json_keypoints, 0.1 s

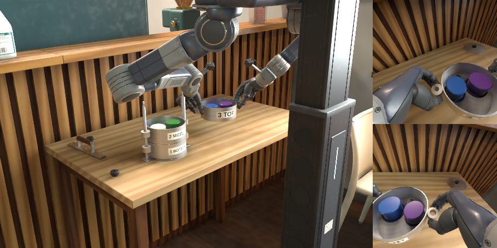R 369 -225 101, 24 42 -88, 87 -49 1, 23, tips 15 28 124, 24 66 126, 6 65 124, -10 43 56, -22 41 51. L 430 -54 102, -8 -45 -89, -99 17 1, 23, tips 16 -26 124, 24 -65 125, 6 -64 125, -10 -43 56, -22 -42 51. Base. Camera -628 965 579, 70 -63 -34, -68 -74 -2
{"right": {"points": [340.3, -275.0, 206.2, 350.6, -214.7, 100.8, 387.8, -235.7, 101.0], "thumb": [15.0, 28.0, 124.1], "index": [23.6, 66.2, 125.7], "middle": [5.8, 65.2, 124.5], "ring": [-10.1, 42.9, 55.9], "little": [-21.9, 41.4, 50.8]}, "left": {"points": [439.9, 0.1, 208.3, 408.8, -50.6, 101.9, 451.2, -57.9, 101.6], "thumb": [15.8, -26.3, 124.2], "index": [24.0, -64.5, 125.5], "middle": [6.1, -64.1, 125.0], "ring": [-10.0, -43.3, 55.8], "little": [-21.9, -42.0, 50.9]}, "base": [0.0, 0.0, 0.000]}

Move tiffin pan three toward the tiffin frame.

{"right": {"points": [340.5, -274.4, 206.4, 357.3, -217.9, 101.0, 381.4, -231.6, 101.1], "thumb": [17.6, 48.5, 117.8], "index": [21.9, 54.2, 122.3], "middle": [5.7, 57.3, 121.4], "ring": [-10.2, 43.2, 55.8], "little": [-21.4, 41.0, 51.4]}, "left": {"points": [440.9, 7.8, 208.6, 416.9, -45.5, 102.8, 444.6, -50.3, 102.7], "thumb": [19.1, -45.4, 118.1], "index": [22.3, -53.2, 121.6], "middle": [6.0, -57.3, 122.1], "ring": [-10.2, -43.6, 55.6], "little": [-21.4, -41.3, 51.1]}, "base": [0.1, 0.1, 0.001]}
